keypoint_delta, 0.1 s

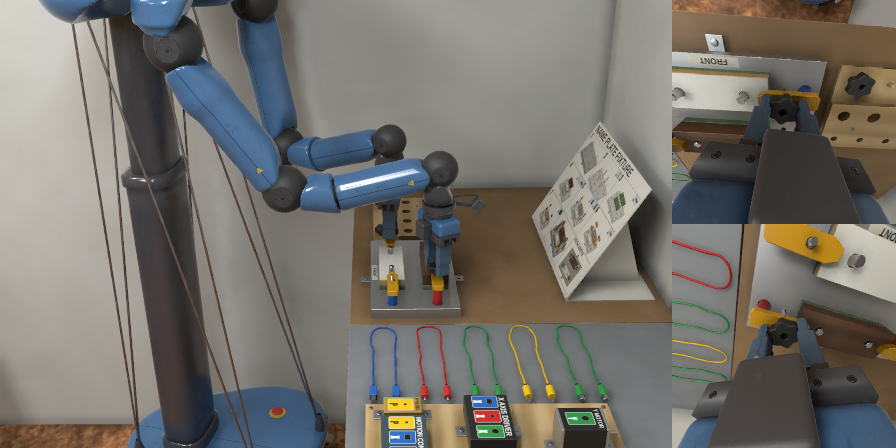R 187 870 1568, -1 100 0, -43 0 90, 35. L 99 884 1775, 0 100 0, 16 0 99, 35. Base. Camera 964, -1 44 90, 100 3 0

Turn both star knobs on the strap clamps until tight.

R501499501495501482505500518 L500498500515501512486501488 B500500500
